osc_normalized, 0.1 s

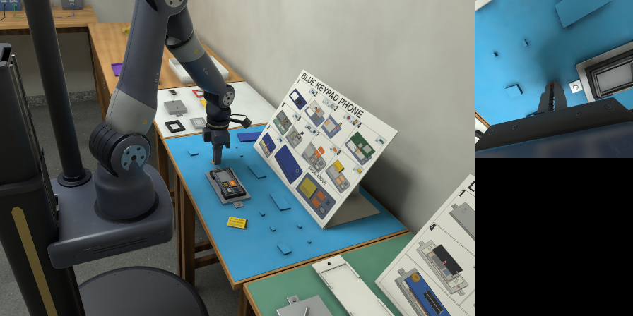R 354 118 813, 0 0 -100, -12 -99 0, 5. Base. Camera -4 -788 1460, 36 76 -55, 92 -39 7

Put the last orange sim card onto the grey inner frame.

[-0.026, -0.005, 0.000, 0.003, -0.006, 0.123, 0.86, 0.000, 0.000, 0.000]
